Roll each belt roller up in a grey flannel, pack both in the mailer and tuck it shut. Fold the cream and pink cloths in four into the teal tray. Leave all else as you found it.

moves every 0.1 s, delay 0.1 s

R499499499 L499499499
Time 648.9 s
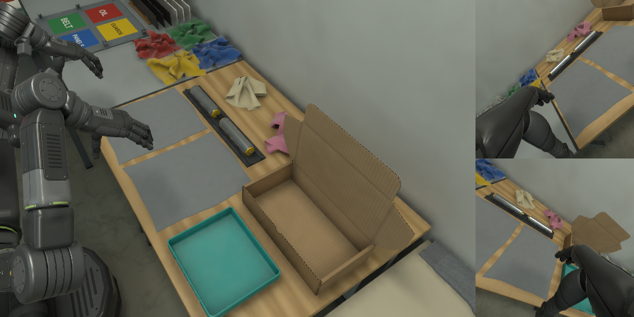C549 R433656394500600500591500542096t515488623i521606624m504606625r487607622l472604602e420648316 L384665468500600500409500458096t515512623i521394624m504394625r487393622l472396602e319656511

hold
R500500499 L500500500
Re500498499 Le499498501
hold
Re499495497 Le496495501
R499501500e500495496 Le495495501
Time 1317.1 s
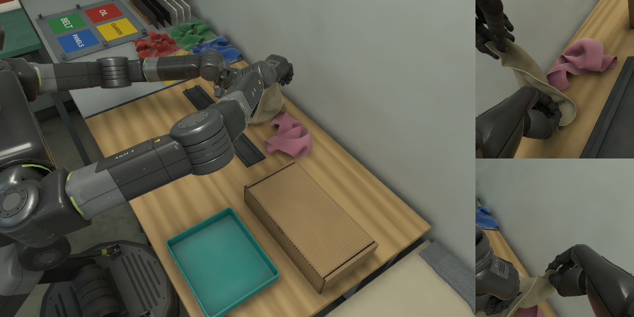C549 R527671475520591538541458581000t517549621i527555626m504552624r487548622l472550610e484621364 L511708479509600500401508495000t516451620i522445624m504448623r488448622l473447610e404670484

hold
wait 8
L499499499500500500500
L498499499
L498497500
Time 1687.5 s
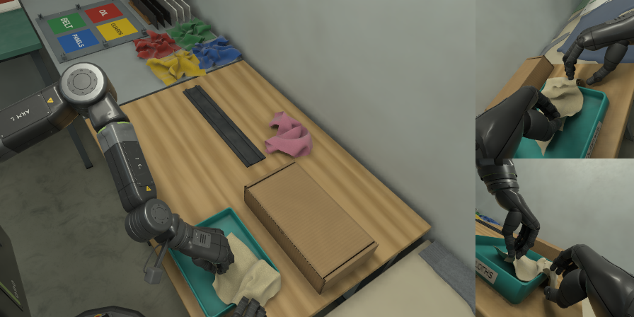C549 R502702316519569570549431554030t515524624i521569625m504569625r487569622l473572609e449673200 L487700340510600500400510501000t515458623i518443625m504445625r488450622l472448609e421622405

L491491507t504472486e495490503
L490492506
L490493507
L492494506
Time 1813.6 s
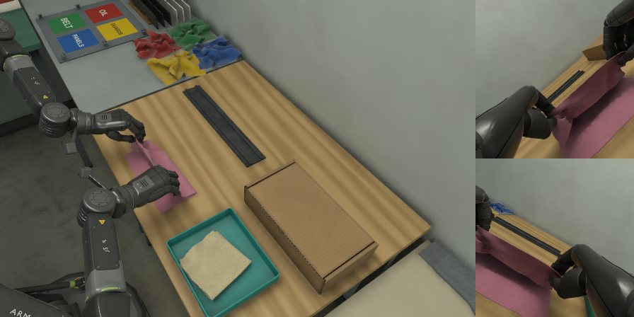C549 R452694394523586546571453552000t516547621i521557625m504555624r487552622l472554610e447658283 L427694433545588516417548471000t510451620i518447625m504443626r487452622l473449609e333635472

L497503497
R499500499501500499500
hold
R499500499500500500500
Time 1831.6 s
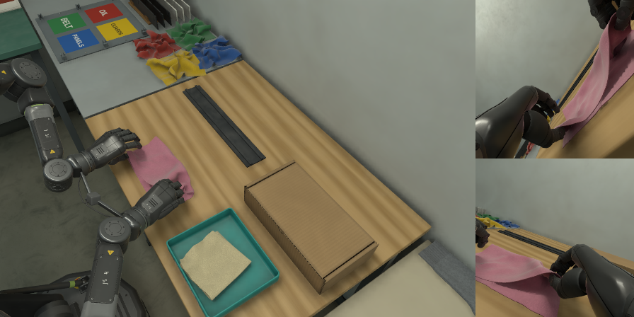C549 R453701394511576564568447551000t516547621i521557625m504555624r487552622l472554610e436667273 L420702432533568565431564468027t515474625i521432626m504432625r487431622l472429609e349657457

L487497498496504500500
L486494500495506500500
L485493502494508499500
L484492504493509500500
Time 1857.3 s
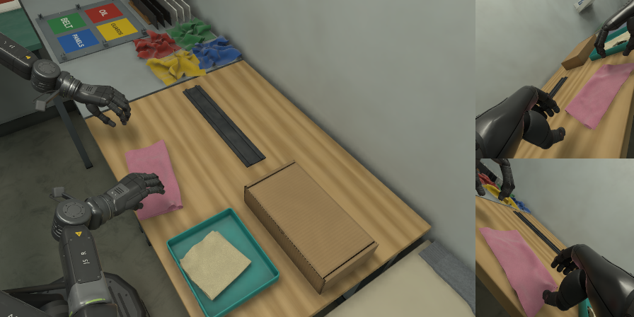C549 R441694387527590536552456573046t515516624i521578625m504578625r488578622l473580610e447657279 L411687447541591495409541511028t515475624i521432626m504431625r487431622l472429609e305616474

R503495508494487504500t500496500i500503500m500503500r500504500l500503500
R502495508494486504500t500498500r500502500e516476504
R502496508494486504500t500496500i500504500m500504500r500504500l500503500e515475505
R502496508494486504500t500498500i500502500m500502500r500502500e513477507
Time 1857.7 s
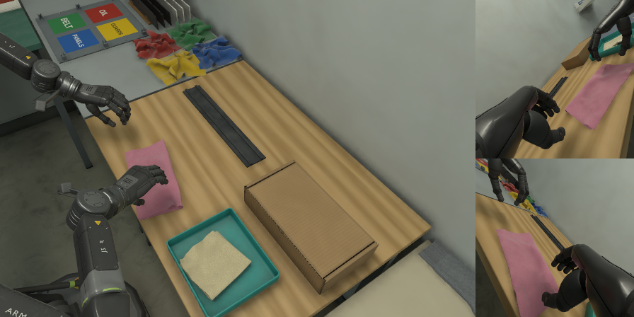C549 R442693391515594531538465586053t515513624i521581625m504581625r488581622l473584610e454647281 L411687447541591495409541511028t515475624i521432626m504431625r487431622l472429609e305616474

R501496508495487503500t500496500i500504500m500503500r500504500l500503500e512478508
R501498507495488502500i500502500r500502500
R500499508495488502500t501496500i500503500m500504500r500503500l500503500
R500500509494488502500m500502500
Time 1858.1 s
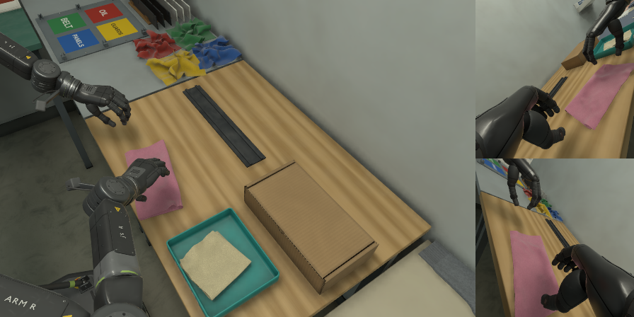C549 R442692394506596526522474594060t515509625i521584625m504584625r487585622l473587610e458639285 L411687448541591495409541510028t515475624i521432626m504431625r487431622l472429609e305616474

R500501509494488501500t500497500i500503500m500503500r500503500l500503499
R500502510494487500500i500503500m500502500
R500504510494487500500t500497500i500503500m500503500r500503500l500502499
R500505510494487501500i500503500m500503500r500503500l499504499
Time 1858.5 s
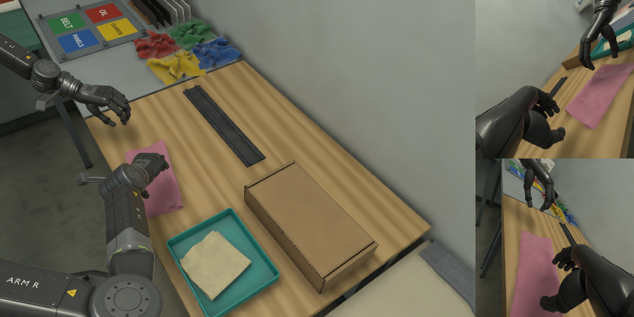C549 R442694398502598518505482598066t515506625i521588625m504587625r487588622l473587610e462630293 L412687448541591495409541510028t515475624i521432626m504431625r487431622l472429609e305616474

R499505509494487501500t500497500i500503500m500503500r500503500l499505498
R499505509495488500500t500497500m500503500r500503500l499505498
R499505508495489500500t500497500i500502500m501503500l500504498
R500506506495490500500t500497500i500503500m501503500r500503500l499505498
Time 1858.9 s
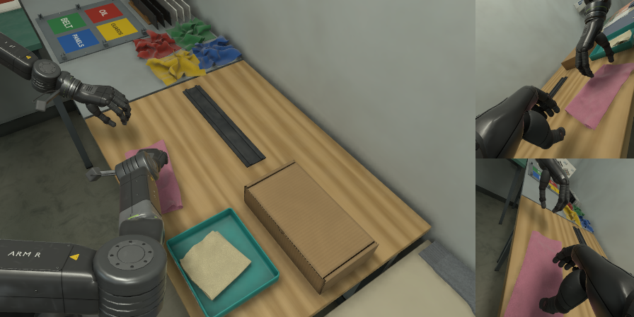C549 R441696402499600510488490599073t515503625i521590626m504591625r487591622l473589609e464621304 L412687448541591495409541510028t515475624i521432626m504431625r487431622l472429609e305616474

R500505504496491499500t500497500l499506498e500486521
R499505502497493499500e500489514
R499504501498494500500
R500505499499495500500
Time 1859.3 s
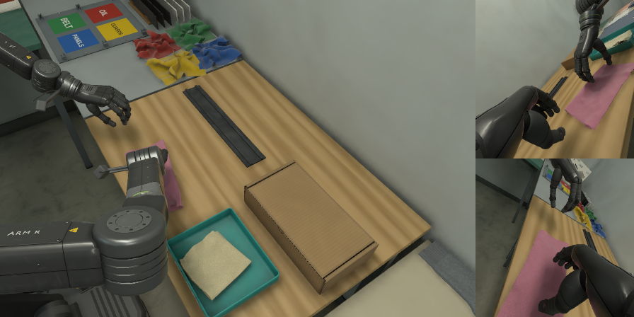C549 R441699404499600504476495597078t515500625i522593626m504593625r487593622l472595607e464617310 L412687448541591495409541510028t515475624i521432626m504431625r487431622l472429609e305616474

R500505499499495500500
R500506499499496500500
R499505499499496499500
R499505498499496499500
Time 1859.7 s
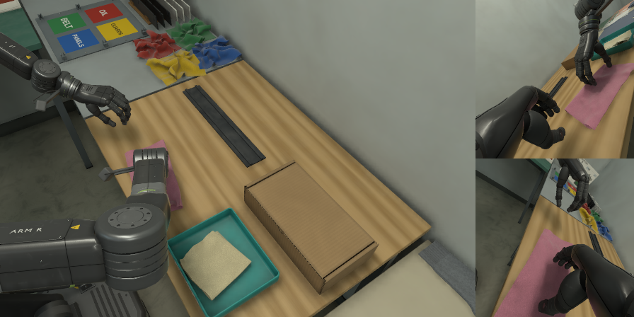C549 R441702404499600503470497595078t515500625i522593626m504593625r487593622l472595607e464619312 L412687448541591495409541510028t515475624i521432626m504431625r487431622l472429609e305616474

R499504498499497500500
R500502499
R500500499
hold
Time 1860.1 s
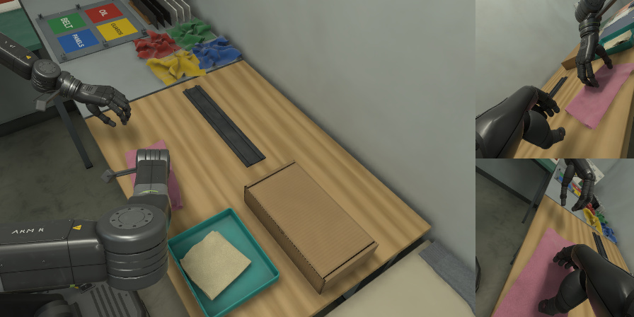C549 R441703404499600502468498595078t515500625i522593626m504593625r487593622l472595607e463620312 L412687448541591495409541510028t515475624i521432626m504431625r487431622l472429609e305616474

hold
hold
hold
R500499498
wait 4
R500501499500499499500
R500503499
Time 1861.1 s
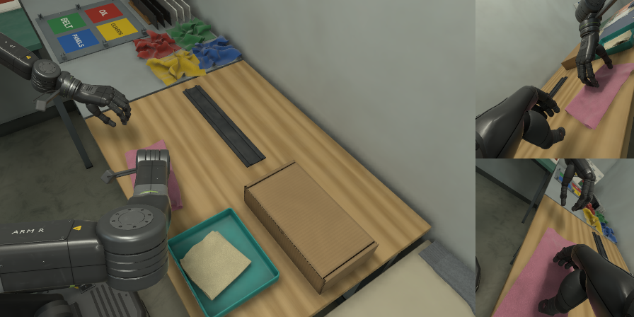C549 R441703404499600502467498595078t515500625i522593626m504593625r487593622l472595607e463620312 L412687448541591495409541510028t515475624i521432626m504431625r487431622l472429609e305616474

R499504498
R499504498
R499503498
R500503499
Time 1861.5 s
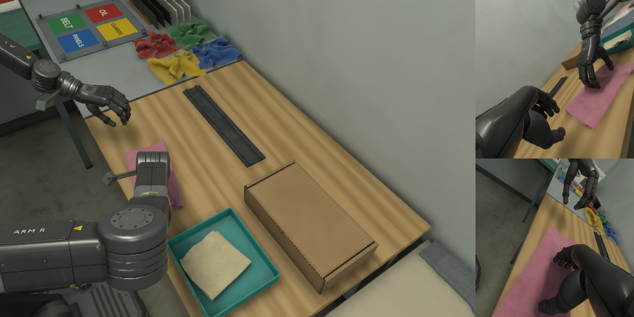C549 R441705404500600502467498594078t515500625i522593626m504593625r487593622l472595607e463622313 L412687448541591495409541510028t515475624i521432626m504431625r487431622l472429609e305616474

R500503499
R500504499
R500503498
R499502498
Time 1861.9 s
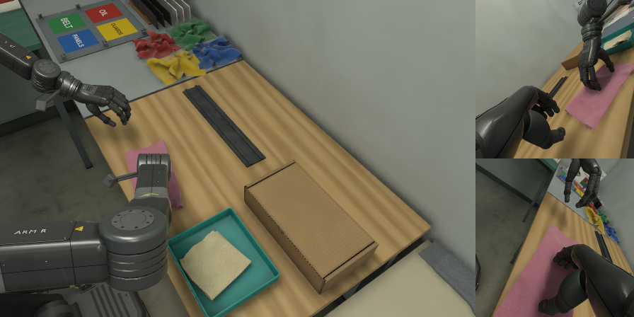C549 R441707404500600502467498594078t515500625i522593626m504593625r487593622l472595607e463623313 L412687448541591495409541510028t515475624i521432626m504431625r487431622l472429609e305616474

hold
hold
R500499499
hold
Rt501501500
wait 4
R500500498
hold
hold
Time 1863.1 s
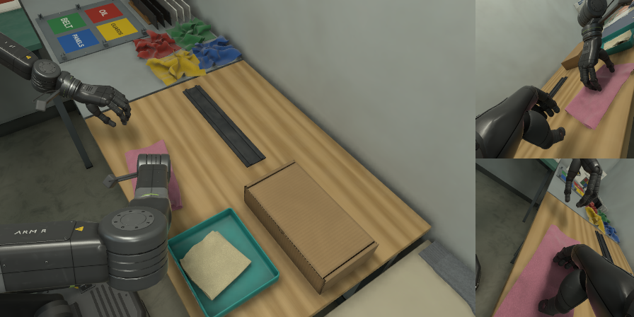C549 R441707404500600502467498594077t515501624i522593626m504593625r487593622l472595607e463623313 L412687448541591495409541510028t515475624i521432626m504431625r487431622l472429609e305616474

R500500498500501501500
R500501498500502501500
R500501498500503500500
R500501498500504500500t501500500
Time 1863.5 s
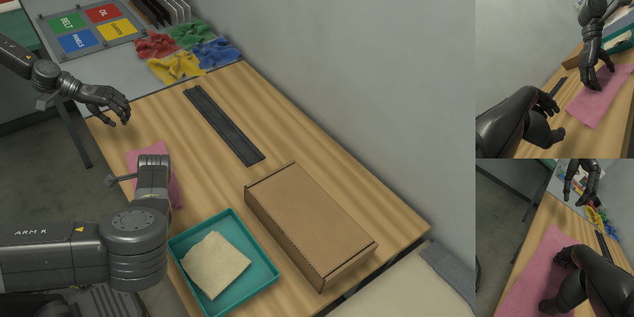C549 R441707404499600501469499595077t515501624i522593626m505593625r487593622l472595607e463623313 L411687448541591495409541510028t515475624i521432626m504431625r487431622l472429609e305616474

R500501498501506500500m499501500
R500501498501508500500
R500501498500509500500t501500500
R500501497500509500500
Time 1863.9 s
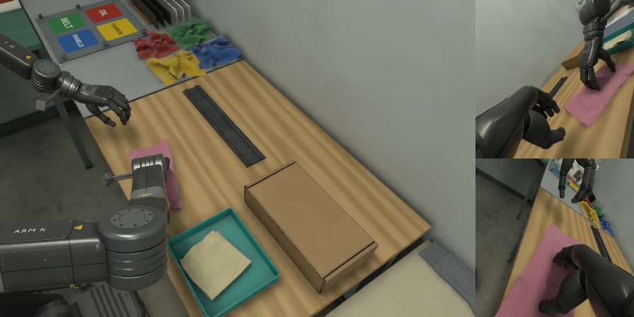C549 R442707404500600501479499598078t514500624i522593626m504594625r487593622l472595607e463622313 L411687448541591495409541510028t515475624i521432626m504431625r487431622l472429609e305616474

R500501497501510500500
R500500497501510500500t502500500
R500501498500509500500m500499500
R500501498500509500500
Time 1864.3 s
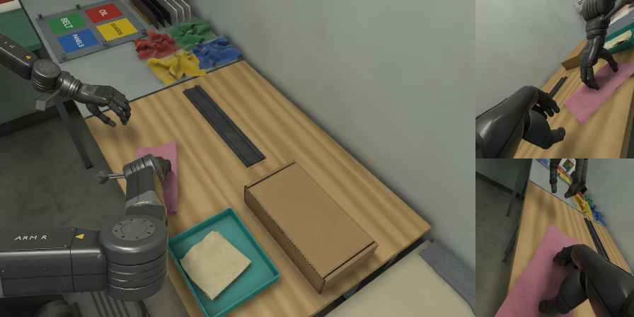C549 R442707403500600501492499600078t515500624i522593626m504594625r487593622l472595607e463626310 L412687448541591495409541511028t515475624i521432626m504431625r487431622l472429609e305616474

R500501497500509500500
R500501497501509500500
R501501497501509500500
R500501497500509500500
